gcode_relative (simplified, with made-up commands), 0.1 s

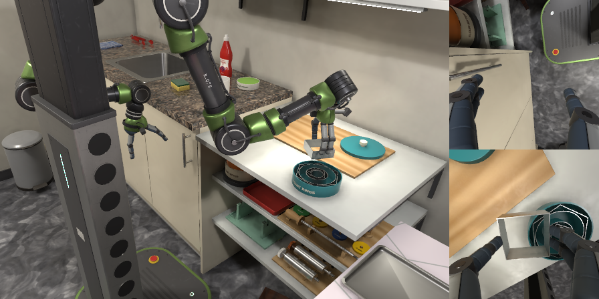R 504 -411 963, 1 0 -100, -61 -79 0, 73, tips 0 -43 145, 12 47 146, -12 47 147. L 214 179 825, 34 -10 -94, -89 28 -35, 126, tips 0 75 145, 12 -74 147, -12 -74 147. Base. Camera -460 -886 1526, 63 59 -50, 70 -72 2

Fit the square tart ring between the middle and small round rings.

T1 G91 G1 X-12.9 Y-8.1 Z-3.1 A-0.1 B-0.6 C-2.6 S57.7
